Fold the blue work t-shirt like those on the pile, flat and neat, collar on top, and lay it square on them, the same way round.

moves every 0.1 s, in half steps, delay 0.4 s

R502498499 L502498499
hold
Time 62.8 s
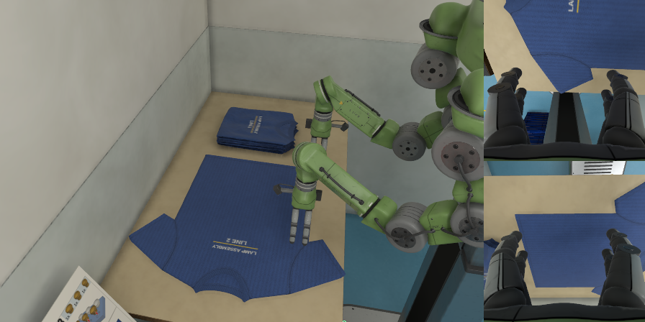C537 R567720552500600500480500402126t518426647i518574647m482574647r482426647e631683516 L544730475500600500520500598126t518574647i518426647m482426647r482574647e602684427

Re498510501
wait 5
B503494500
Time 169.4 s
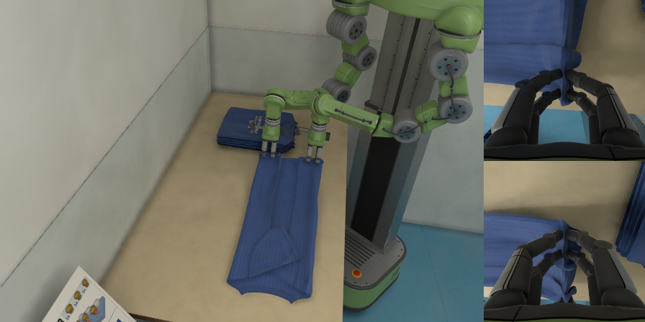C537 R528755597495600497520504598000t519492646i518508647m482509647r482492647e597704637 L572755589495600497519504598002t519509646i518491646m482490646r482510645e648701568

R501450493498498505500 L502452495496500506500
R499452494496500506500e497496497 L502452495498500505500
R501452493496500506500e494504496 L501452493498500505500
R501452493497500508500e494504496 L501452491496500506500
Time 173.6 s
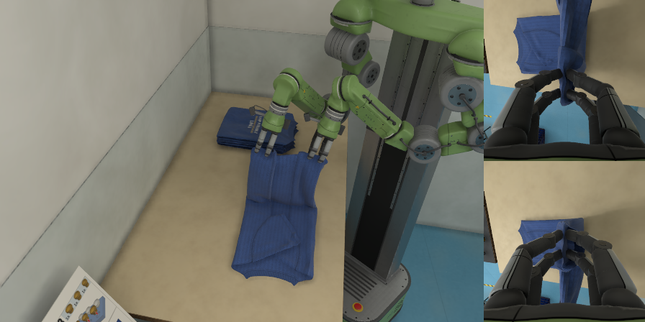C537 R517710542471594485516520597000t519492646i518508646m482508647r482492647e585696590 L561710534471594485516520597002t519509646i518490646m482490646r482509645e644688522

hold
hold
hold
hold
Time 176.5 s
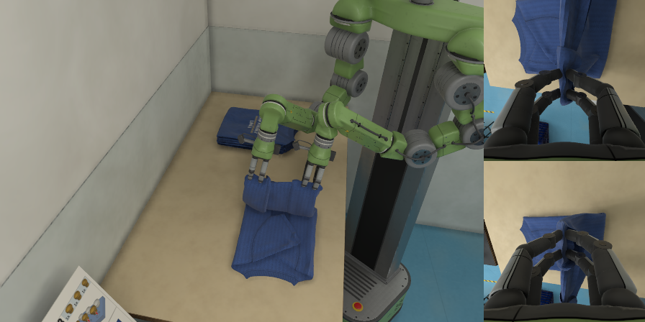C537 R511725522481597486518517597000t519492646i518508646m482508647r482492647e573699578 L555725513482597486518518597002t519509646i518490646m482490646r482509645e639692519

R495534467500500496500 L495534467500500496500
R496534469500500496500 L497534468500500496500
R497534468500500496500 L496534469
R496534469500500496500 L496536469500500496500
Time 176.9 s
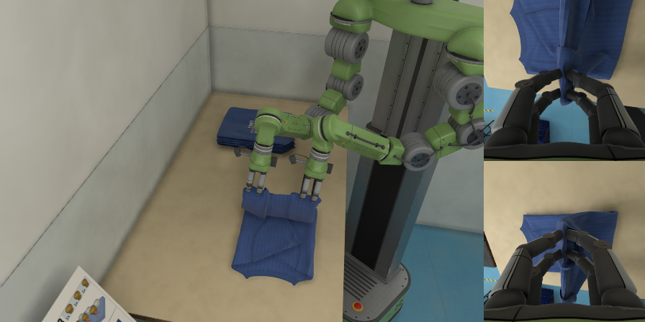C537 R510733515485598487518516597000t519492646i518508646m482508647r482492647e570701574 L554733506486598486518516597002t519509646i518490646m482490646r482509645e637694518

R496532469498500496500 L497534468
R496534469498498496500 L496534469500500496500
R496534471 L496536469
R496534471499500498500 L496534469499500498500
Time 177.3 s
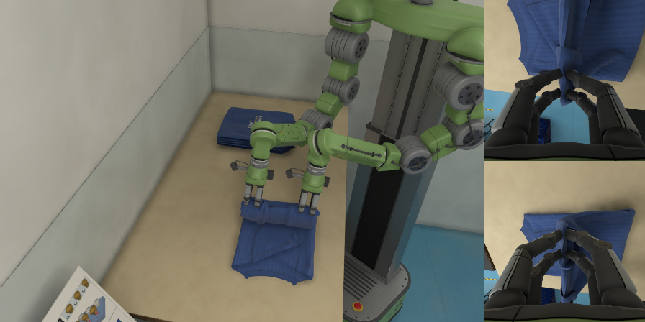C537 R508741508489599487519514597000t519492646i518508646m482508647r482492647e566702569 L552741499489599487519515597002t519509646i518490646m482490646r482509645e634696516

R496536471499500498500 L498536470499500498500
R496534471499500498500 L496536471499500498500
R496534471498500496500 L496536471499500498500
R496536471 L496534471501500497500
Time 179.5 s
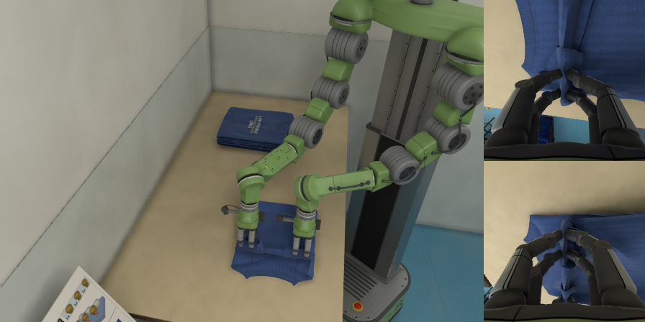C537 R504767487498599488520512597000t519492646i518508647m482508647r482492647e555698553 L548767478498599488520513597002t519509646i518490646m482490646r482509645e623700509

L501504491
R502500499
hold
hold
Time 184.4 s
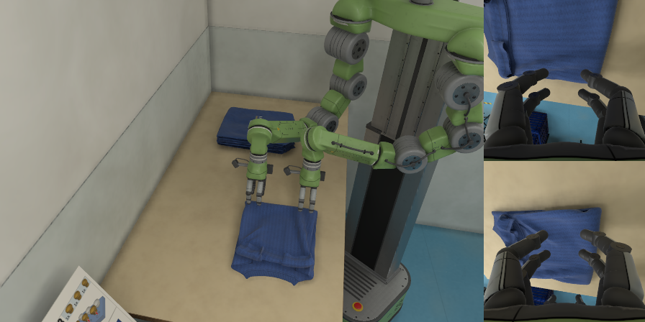C537 R512751529497599484520517597049t519468646i518532647m482532646r482467646e574707582 L557751520497599484519516597049t518532647i518468647m482468646r482532647e634698521

R508504529 L507504527500500500500
R506502513 L506504515
hold
hold
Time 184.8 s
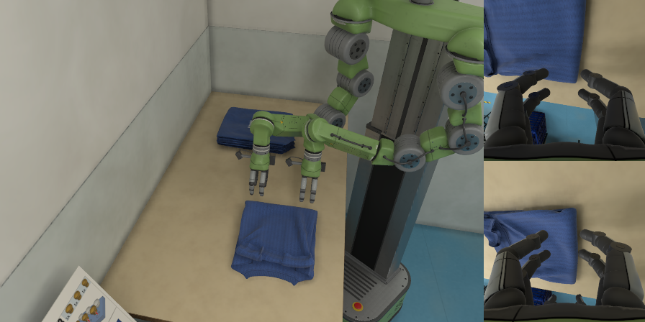C537 R515753542496598482520518596049t519468646i518532647m482532646r482467646e582708589 L559753533497598483519518597049t518532647i518468647m482468646r482532647e635699524

R502498499
hold
hold
R503500501t500504500i500496500m500496500r500505500 L503498501501484502500t500499500i500501500m500501500r500499500
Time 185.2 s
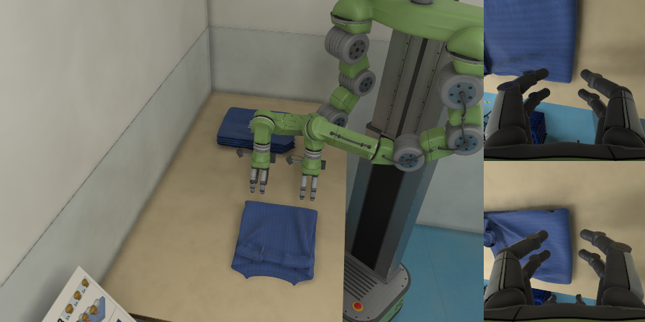C537 R516753545496598483520518596049t519468646i518532647m482532646r482467646e585708591 L560754536497598483519518597049t518532647i518468647m482468646r482532647e635699525

Rt500506499i500490498m500490498r500510498 L503500501501468506500t500493499i500511498m500510498r500489498
R502500499t500501500i500498500m500498500r500501500 L500500500501464508500t500498500i500502500m500502500r500498500
R502500499t500503499i500495499m500495499r500505499 L500500500501464508500t500495499i500507499m500507499r500493499
R502502499498498501500t500512497i500484496m500485496r500516496 L502502499501462506500t500486497i500519495m500519495r500481495
R502502499t500501500i500497500m500497500r500503500 L504502500501462506500t500499501i500499501m500499501r500501501
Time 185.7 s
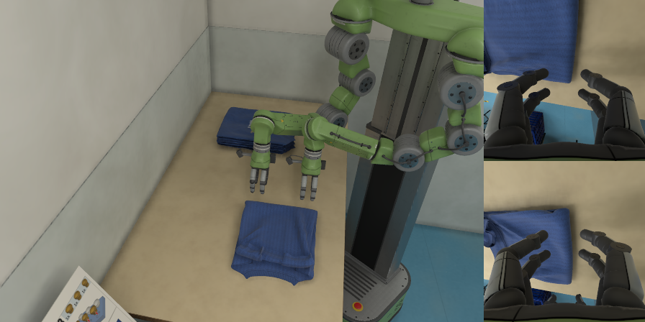C537 R516754545496598483520518596048t519468646i518532647m482532646r482468646e585708590 L560754536497598483514517597049t518532647i518468647m482468646r482532647e635700525

Rt500498501i500504501m500504501r500496501 L503502501499464509500t500503501r500505501
R504500498m500510503r500490503 L503502501499464509500i500489503m500489503
R504502498t500497501 L502502499501464506500
R502502499 L502502499501462506500
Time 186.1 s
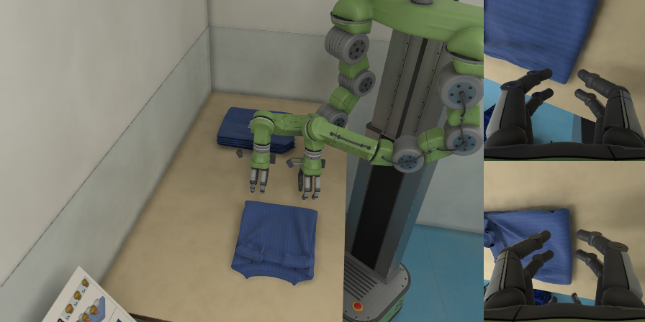C537 R515754545496598482519518596026t519478644i518520644m482520644r482480644e585708591 L560754536497598483482517597024t518521645i518481644m482481644r482518644e635701525

R502502499 L502504499501462508500
R502502499 L503502501501464508500
R504502498498498501500 L503502501501464506500
R504502498 L502502499501464506500
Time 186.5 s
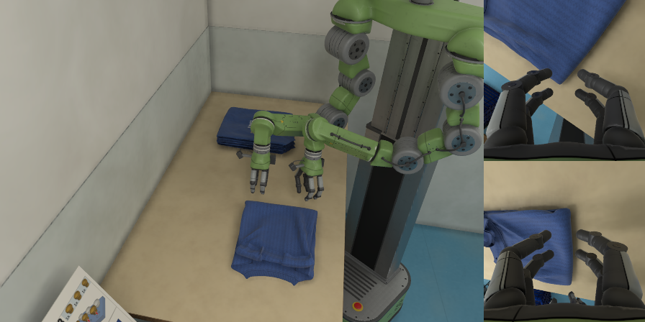C537 R516755545496598482519519596039t519472646i518527646m482527647r482473647e585709591 L559755536496598482455515588039t518528646i518473647m482473647r482527646e635703525

R503504501 L502502499501464508500
R503504501 L503504501501462508500
R502502499 L503504501501462506500
R502502499 L502504499501464506500
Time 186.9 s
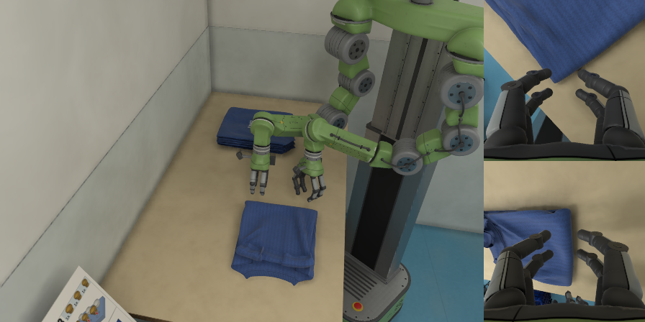C537 R515755544496598481518519597039t519472646i518527646m482528647r482472647e585709591 L560756536496598481434511574039t518528646i518472647m482472647r482528646e635704525

R502502499498500501500 L502502499501464508500
R502502499 L503504501501464508500
R504502498 L503504501501464506500
R504504498 L502504499501464506500
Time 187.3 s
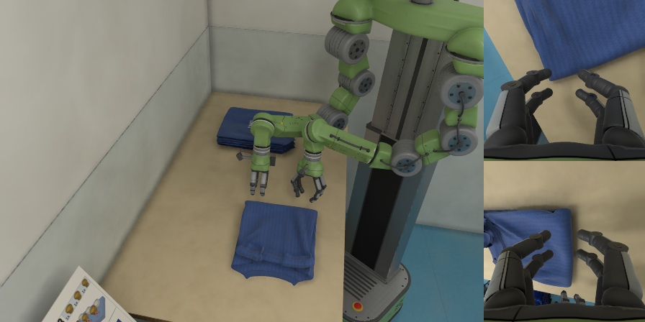C537 R516756544496598481518519596039t519472646i518528646m482528647r482472647e585709591 L560757536496598481415507552039t518528646i518472647m482472647r482528646e635705525

R502504499 L502502499501462508500
R502504499498498501500 L502504499501462508500
L502504499499464509500
R503502501 L503504501499464509500
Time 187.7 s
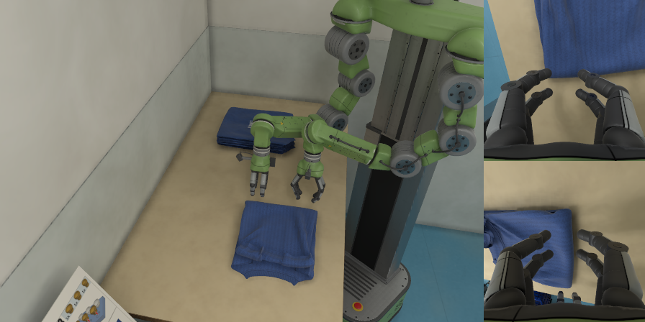C537 R515757544496598480518520596039t519472646i518528646m482528647r482472647e585709591 L560758536496598480404502527039t518528646i518472647m482472647r482528646e635706525

R504504498 L501504502501464508500
R504506498 L502506499501464508500
R502504499 L502504499501464508500
R502504499 L503504501501464508500
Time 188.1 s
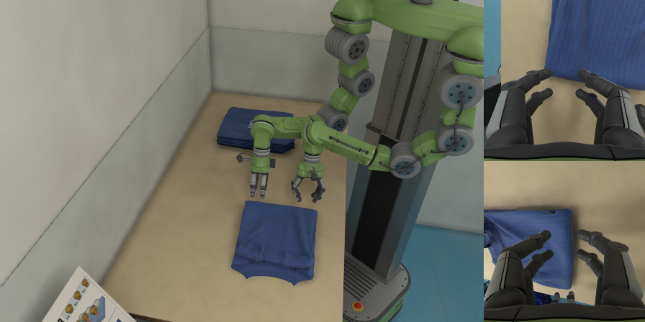C537 R515758544496598480517521596039t519472646i518528646m482528647r482472647e586710591 L559759536496598480400496499039t518528646i518472647m482472647r482528646e635708525

R502504499 L500506500501464508500
R504506498 L500506500501464508500
R504506500498500501500 L503506501501462508500
R503506501 L503506501501462508500
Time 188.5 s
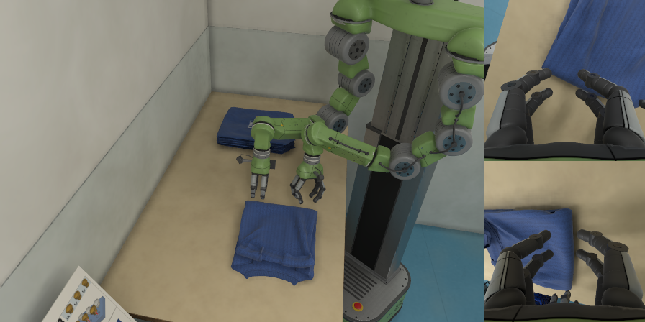C537 R516760544496598479517521596039t519472646i518528646m482528647r482472647e586710591 L559760536495598480405490471039t518528646i518472647m482472647r482528646e635709525

R502506499 L500506500501464508500
R502504499 L500506500501464508500
R504506498498498501500 L502506499501464508500
R504506498 L502506499501464508500
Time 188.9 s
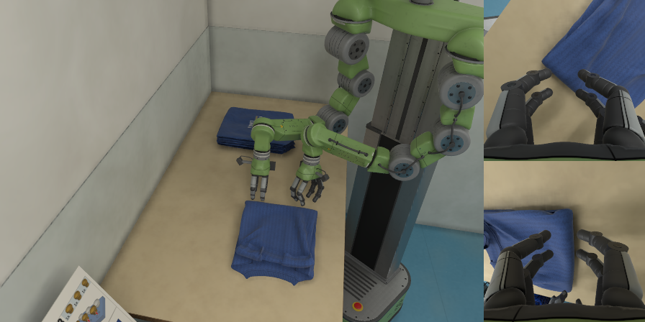C537 R516761543496598479517522596039t519472646i518528646m482528647r482472647e586710591 L559762536495598479420484443039t518528646i518472647m482472647r482528646e635710525

R503506501 L501506502499464509500
R503506501 L501508502499464509500
R504508498 L502508499501464508500
R504508498 L502506499501462508500
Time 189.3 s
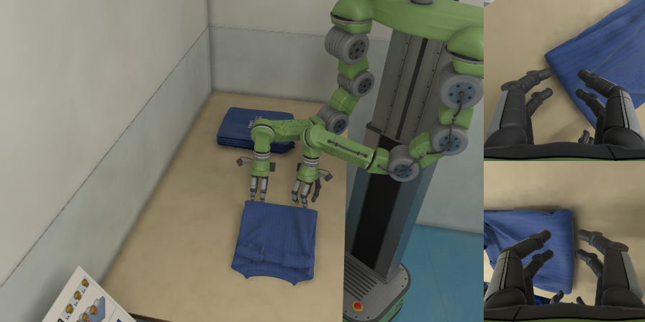C537 R516763543496597478516522596039t519472646i518528646m482528647r482472647e586711591 L559763536495598479437481425039t518528646i518472647m482472647r482528646e634711525

R502506499 L500506500501462508500
R502506499 L501508502501466508500
L503504501502480504500
L503500501501494502500
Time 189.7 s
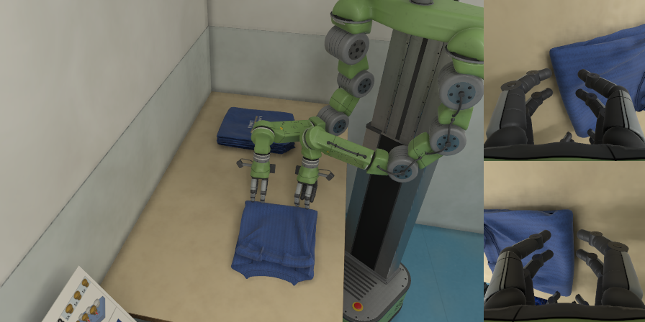C537 R516765543496597478516522596039t519472646i518528646m482528647r482472647e587711592 L558765536495597478461478411039t518528646i518472647m482472647r482528646e634712525

R503498501
hold
hold
R503502501 L504502498
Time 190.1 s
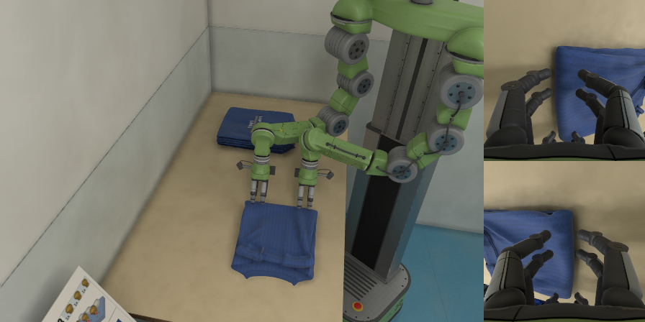C537 R516766543496597478516522596039t519472646i518528646m482528647r482472647e587711591 L558766536496597478484477404039t518528646i518472647m482472647r482528646e634712526

R502504499 L506506498
R502508499 L506508498
R504510498 L505510496500502500500
R504514498 L507514495
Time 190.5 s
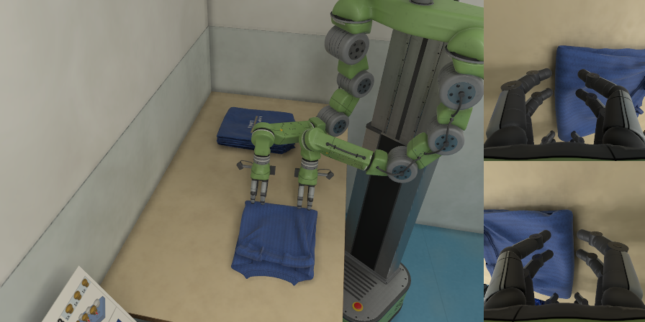C537 R516766543496597478516523596039t519472646i518528646m482528647r482472647e587711592 L558766536495597478485477404039t518528646i518472647m482472647r482528646e634713526

R502516499498502501500 L507518495
R502518499 L505520496
R504518498500502500500 L502518495500502500500
R503516497 L502516495
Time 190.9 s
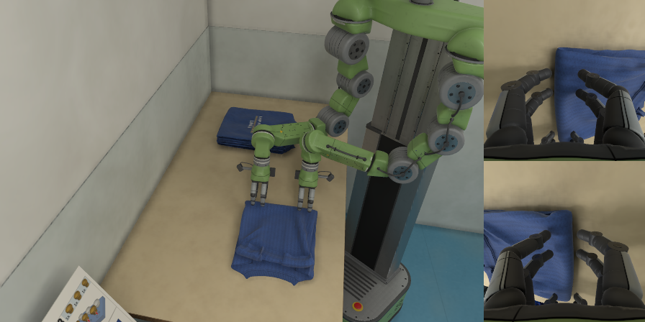C537 R516769543496597478516522596039t519472646i518528646m482528647r482472647e587712592 L559769535495597478484477404039t518528646i518472647m482472647r482528646e635713525

R501512497 L503512497
R501508497 L501508497
R501506497 L502506499
L502504499
